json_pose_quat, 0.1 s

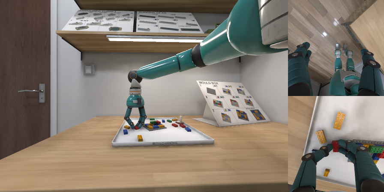R 512 -371 21, -1 -1 -100, -24 -97 1, 12, tips 0 -16 145, 12 13 146, -12 13 146. L 470 156 219, 0 0 -100, 0 -100 0, 126, tips 0 75 145, 12 -74 147, -12 -74 147. Base. Head -46 0. Camera 158 -64 161, 70 -72 0, -72 -70 0
{"right": {"position": [0.512, -0.371, 0.021], "rotation": [0.005, 0.993, -0.120, -0.003], "gripper": 0.012, "thumb": [0.000, -0.016, 0.145], "index": [0.012, 0.013, 0.146], "middle": [-0.012, 0.013, 0.146]}, "left": {"position": [0.470, 0.156, 0.219], "rotation": [0.000, 1.000, 0.000, 0.000], "gripper": 0.126, "thumb": [0.000, 0.075, 0.145], "index": [0.012, -0.074, 0.147], "middle": [-0.012, -0.074, 0.147]}, "base": [0.000, 0.000, 0.000], "head": [-0.800, -0.001]}

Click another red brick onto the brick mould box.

{"right": {"position": [0.511, -0.372, 0.021], "gripper": 0.000, "thumb": [0.000, -0.009, 0.143], "index": [0.012, 0.009, 0.145], "middle": [-0.012, 0.009, 0.145]}, "head": [-0.798, -0.001]}
